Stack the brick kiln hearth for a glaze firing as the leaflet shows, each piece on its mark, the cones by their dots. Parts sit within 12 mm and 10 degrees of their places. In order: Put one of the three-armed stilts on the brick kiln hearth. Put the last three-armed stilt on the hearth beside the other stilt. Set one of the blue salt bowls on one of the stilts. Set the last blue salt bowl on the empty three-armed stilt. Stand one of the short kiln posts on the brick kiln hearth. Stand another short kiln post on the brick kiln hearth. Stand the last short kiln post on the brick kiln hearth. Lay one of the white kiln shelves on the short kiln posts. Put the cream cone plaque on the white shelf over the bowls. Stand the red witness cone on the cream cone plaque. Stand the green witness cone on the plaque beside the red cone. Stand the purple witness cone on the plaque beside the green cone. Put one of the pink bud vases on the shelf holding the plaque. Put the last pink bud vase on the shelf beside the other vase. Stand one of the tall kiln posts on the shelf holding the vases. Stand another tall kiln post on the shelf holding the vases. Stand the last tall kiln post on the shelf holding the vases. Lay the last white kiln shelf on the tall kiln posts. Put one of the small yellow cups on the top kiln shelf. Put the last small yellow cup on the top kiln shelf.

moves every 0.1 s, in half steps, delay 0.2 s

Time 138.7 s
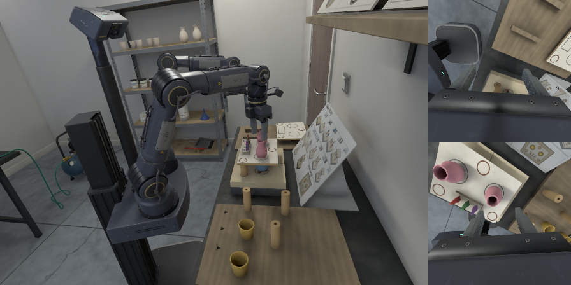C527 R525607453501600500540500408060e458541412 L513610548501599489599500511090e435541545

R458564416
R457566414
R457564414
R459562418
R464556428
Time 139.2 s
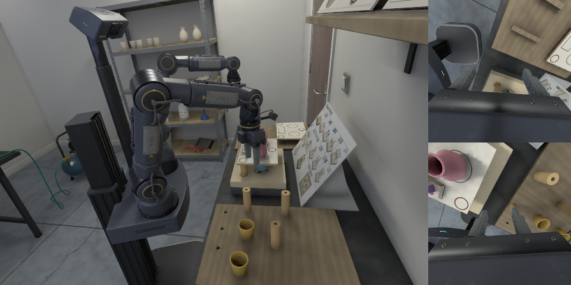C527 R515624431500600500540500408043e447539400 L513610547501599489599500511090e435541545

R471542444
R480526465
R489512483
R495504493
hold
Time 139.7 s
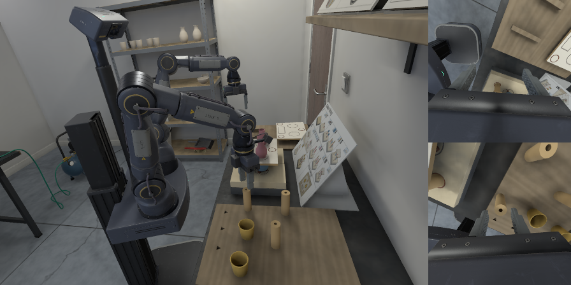C527 R509634418500600500540500408043e443539396 L513610547501599490599500511090e435541545

hold
R498516499
R498534499
R498546499
R497546500
R497536500
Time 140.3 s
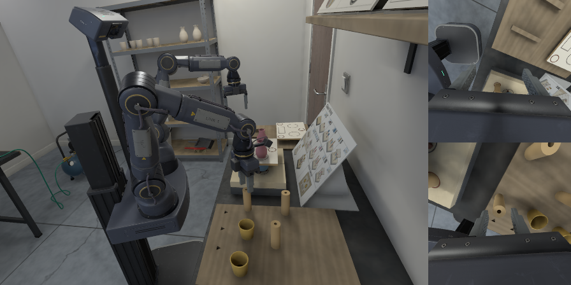C527 R509639418500600500540500408043e446539397 L513610547501599490599500511090e435541545

R497524500
hold
hold
hold
R500500500500500500474
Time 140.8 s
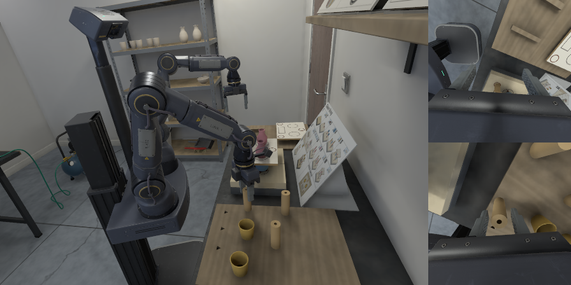C527 R509646418500600500540500408043e449540398 L513610547501599490599500511090e435541545

hold
hold
R497498500
hold
hold
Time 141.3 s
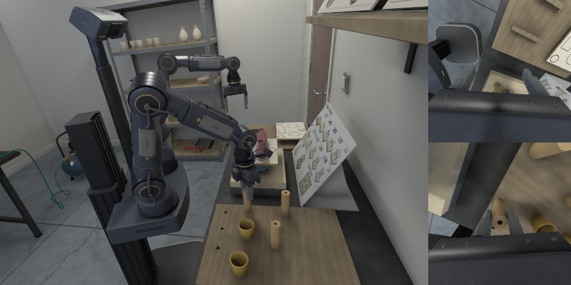C527 R509646418500600500540500408028e449540398 L513610547501599490599500511090e435541545

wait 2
R499476502
R498448506
R501420524
R504402545500498500500
R509400567500496500500
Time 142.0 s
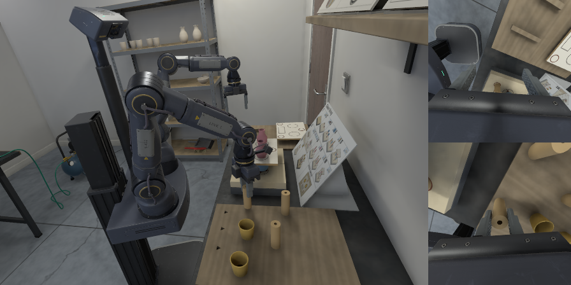C527 R509639419500600500540500408028e445539397 L513610547501599490599500511090e435541545

R510406584500494500500
R510418597500494500500
R511424606500494500500
R512430607502494501500
R514430605502492501500
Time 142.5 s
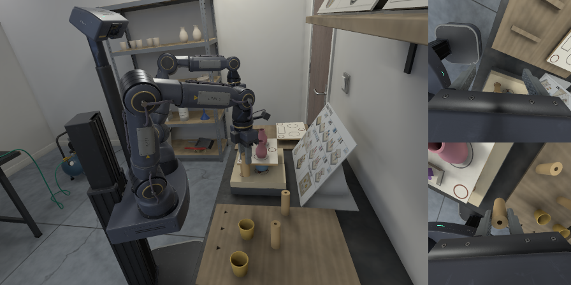C527 R512615439500600499544499410028e447538402 L513610547501599490599500511090e435541545

R512430604500492500500
R511428608501494498500
R511430608501494498500
R512432607500494500500
R514440611500492500500
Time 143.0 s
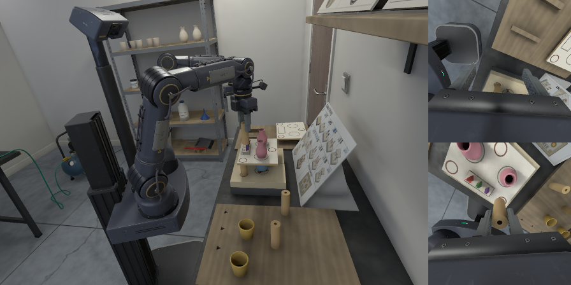C527 R515596467500600500549500413028e458540418 L513610548501599490599500511090e435541545

R514460611501492498500
R512512598501494498500
R509564580501496498500
R506600552
R502608525500498500500
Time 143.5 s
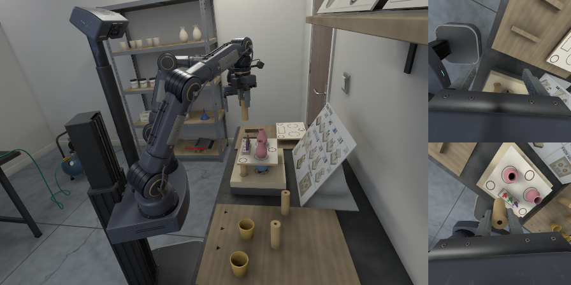C527 R519588493500600500554500416028e466547437 L513610548501599490599500511090e435541545

R501590506
R500562500
R500532497
hold
hold
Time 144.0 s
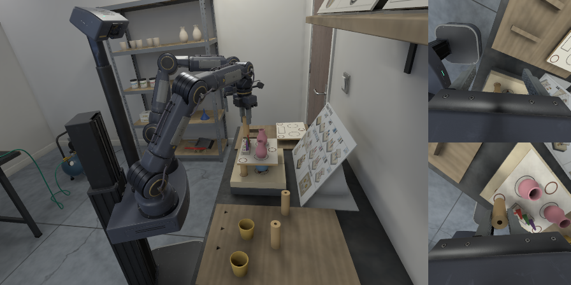C527 R520612501500600499555500417028e470550441 L513610548501599489599500511090e435541545

hold
R497498497
hold
R497504497
R497516497501500498500
R498524496
R498518496
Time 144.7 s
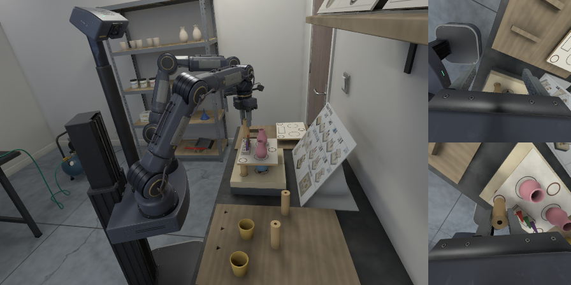C527 R520613501500600499555500416028e470550440 L513610548501599489599500511090e435541545

R497510497500500500515
hold
hold
hold
hold
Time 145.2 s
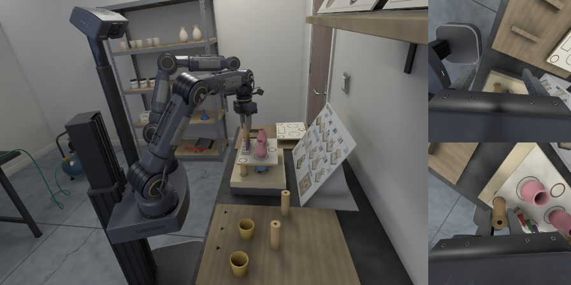C527 R520617500500600500555500416041e470550440 L513610548501599489599500511090e435541545

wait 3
R498478499
R498452496
R498420493
R501404483
R510420448500502500500
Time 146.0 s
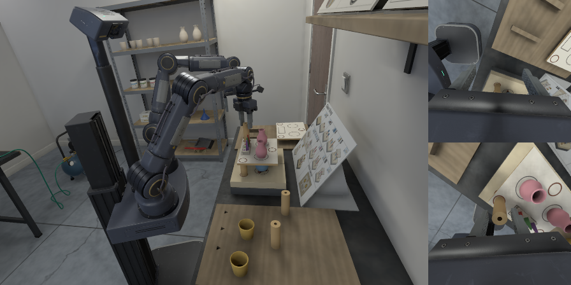C527 R520613500500600500555500416043e470550440 L513610548501599489599500511090e435541545

R519456412500504500500
R524496387500506500500
R524522384500508500500
R524536384500508500500
R524536384500506500500
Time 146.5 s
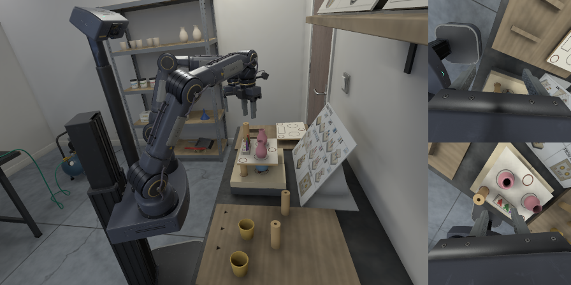C527 R523598485500600500553500415043e467546430 L513610548501599489599500511090e435541545

R525536386500506500500
R525536383500506500500
R524536384500506500500
R524536387500506500500
R524536384500506500500
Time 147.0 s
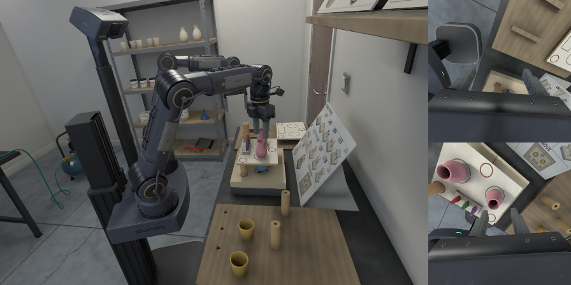C527 R530608454500600500548500412043e463543413 L513610548501599489599500511090e435541545

R525536386500506500500
R524538387498506499500
R523542391498506499500
R520554405500506500500
R516566425500504500500
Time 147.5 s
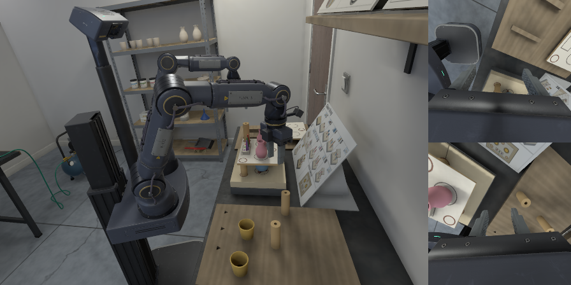C527 R537618425500600501543501410043e463544404 L513610547501599490599500511090e435541545

R508564457
R500550484
R497526500
R499508502
hold
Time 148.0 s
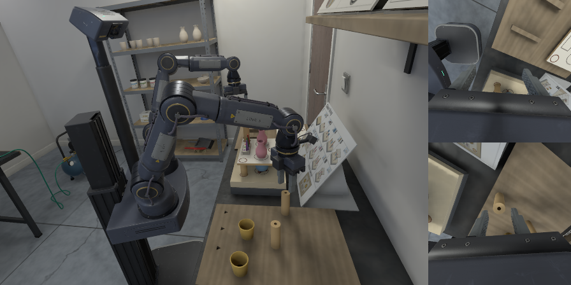C527 R541634409500600501540501408043e468548399 L513610547501599490599500511090e435541545

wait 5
R497498500
hold
hold
R497514500
R497532500
R497544500
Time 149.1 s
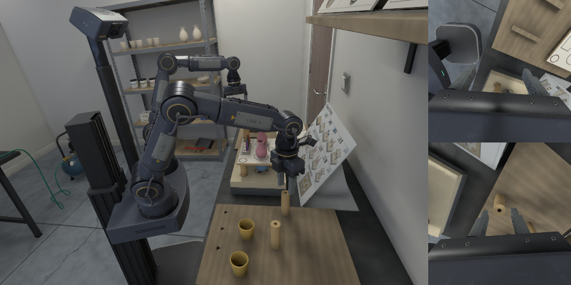C527 R541635409500600500540500408043e468548399 L513610547501599490599500511090e435541545

R497542500
R497534500
R498522499
R498510499
R497502500
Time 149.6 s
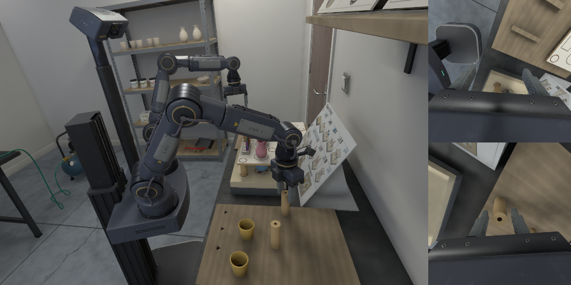C527 R541644409500600500540500408043e471550400 L513610547501599490599500511090e435541545

hold
R497498500500502500474
hold
hold
hold
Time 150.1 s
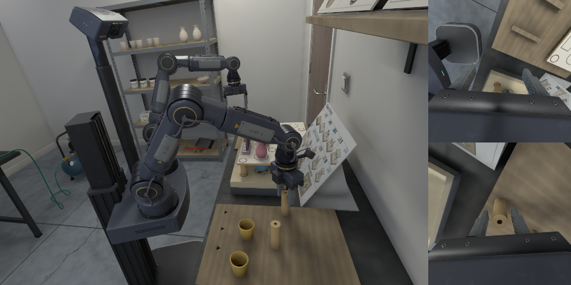C527 R541646409500600500539500408042e471551400 L513610547501599490599500511090e435541545

hold
hold
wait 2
R499480502
R499456504
R499430520
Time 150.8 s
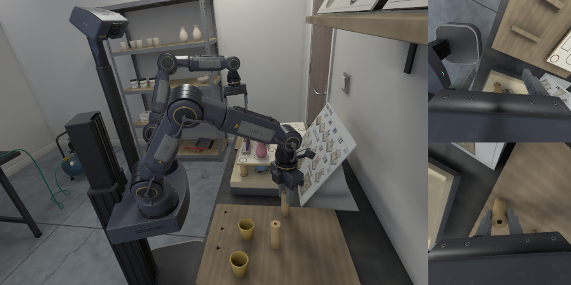C527 R541645409500600500539500408028e471551400 L513610547501599490599500511090e435541545

R499414538
R501412558
R502418575
R501428589
R502434598
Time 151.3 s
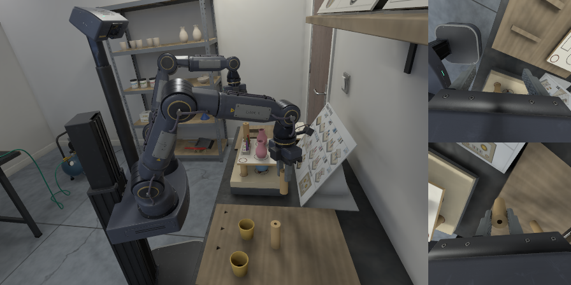C527 R541624420500600500539500408028e467547403 L513610547501599490599500511090e435541545

R502440601500498500500
R502442601
R502444601
R501446602
R501454608
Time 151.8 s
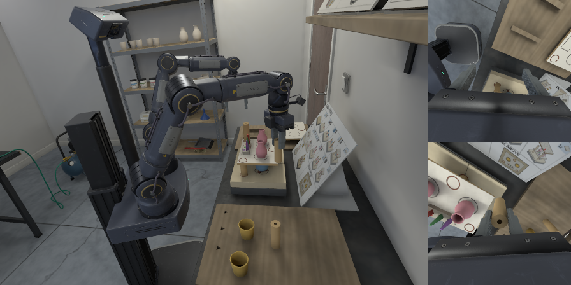C527 R542609446500600500540500408028e470547415 L513610548501599490599500511090e435541545

R502470603
R501508592
R501542571
R501554540
R498544514
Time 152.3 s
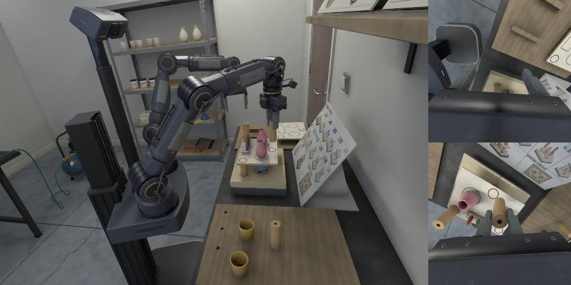C527 R543607471500600500540500408028e476552430 L513610548501599490599500511090e435541545

R497524500
R497508497
hold
hold
hold
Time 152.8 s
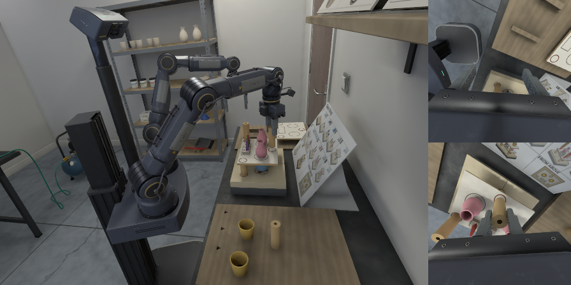C527 R543613473500600500540500408028e477553430 L513610548501599490599500511090e435541545

hold
hold
R498498496
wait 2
R498498499
hold
R498504499
R498514499
R498520499
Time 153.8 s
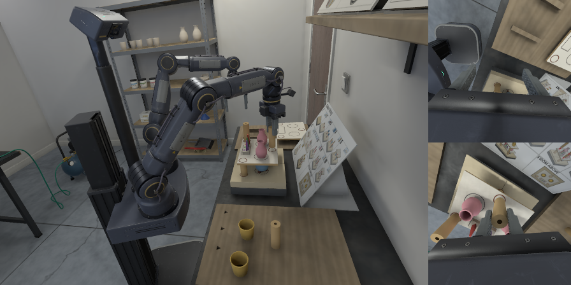C527 R543613473500600500540500408028e477553430 L513610548501599490599500511090e435541545

R498516499
R498508499498500499516
R498504499
hold
hold
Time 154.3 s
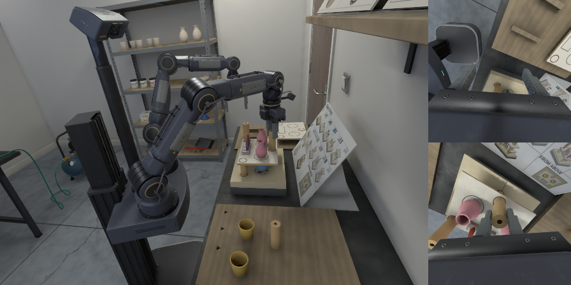C527 R543617473500600499540499408028e477553430 L513610548501599490599500511090e435541545

hold
hold
hold
hold
R497478497
R497456497
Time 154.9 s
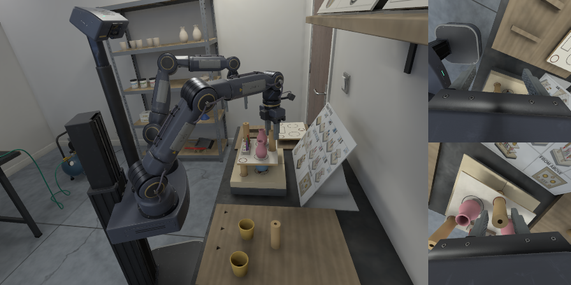C527 R543617473500600499540499408044e477553430 L513610548501599490599500511090e435541545

R496428492
R494420476
R486454442
R480502408
R479530388502500501500
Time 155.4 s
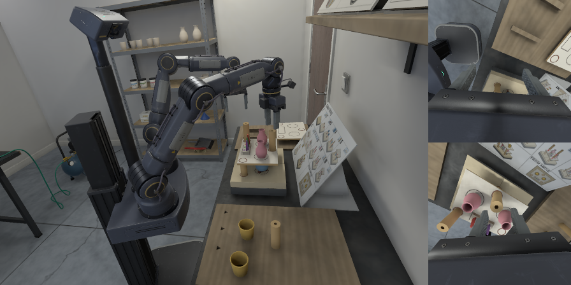C527 R542603468500600499540499408044e474551428 L513610548501599489599500511090e435541545

R477536387
R476538391
R476538389
R477536390
R477536390
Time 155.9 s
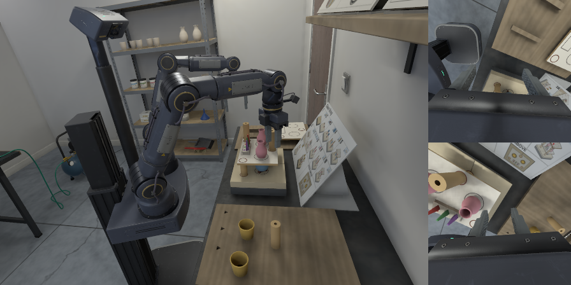C527 R537611442500600500540500408044e466545412 L513610548501599489599500511090e435541545

R478536393
R478536393
R477538390
R476538391
R476538389
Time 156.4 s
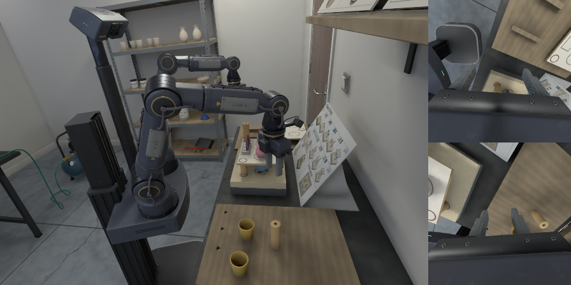C527 R531622410500600500540500408044e457543398 L513610547501599490599500511090e435541545

R478536393
R478534398
R480532405
R485524428
R488516449
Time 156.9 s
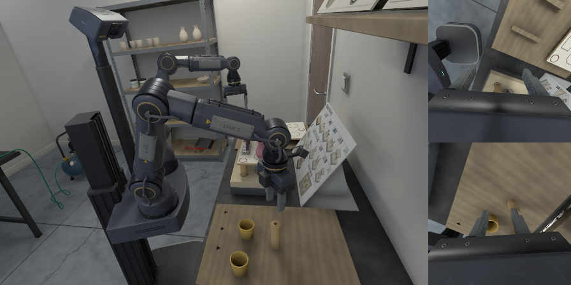C527 R526632383500600500540501409044e454544392 L513610547501599490599500511090e435541545

R495506475
R496500492
hold
hold
hold
hold
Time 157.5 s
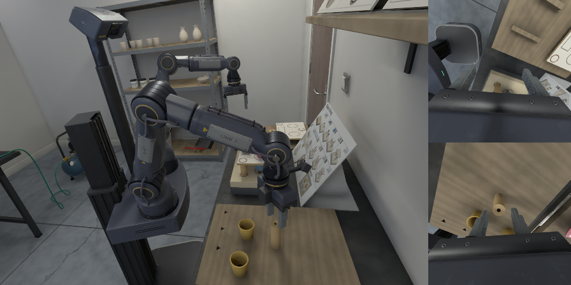C527 R525635376500600500540500408044e454545390 L513610547501599490599500511090e435541545

R499500502
R497500503
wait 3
R500514500
R500532500501502498500
R497542500
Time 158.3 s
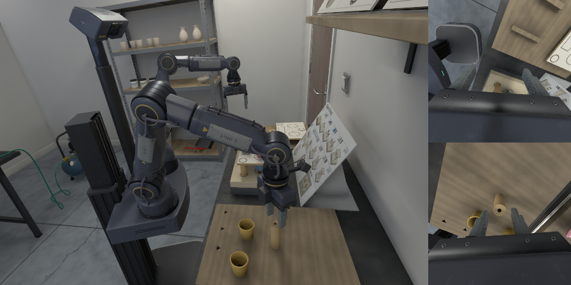C527 R525635376500600500540500408044e455545390 L513610547501599490599500511090e435541545

R497540500
R497532500
R497522500
R497510500
hold
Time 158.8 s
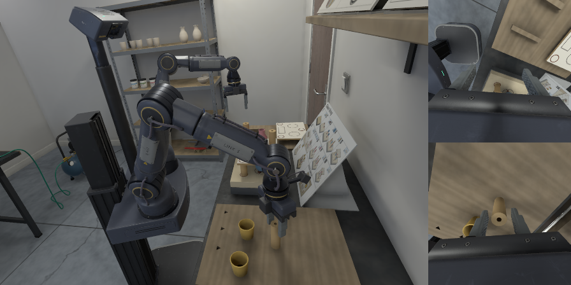C527 R525645376500600501540501408044e458547389 L513610547501599490599500511090e435541545

hold
R499498502500500500474
hold
hold
hold
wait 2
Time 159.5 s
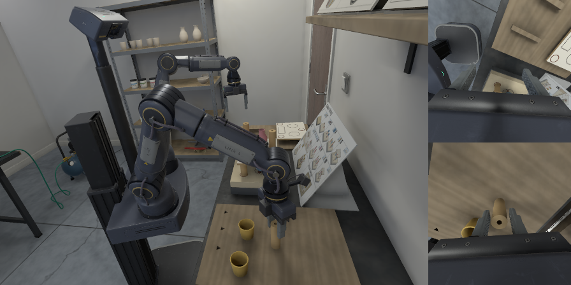C527 R525646376500600501540501408028e459547389 L513610547501599490599500511090e435541545

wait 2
R497478500
R498454506
R494430526
R488418552
R484422578
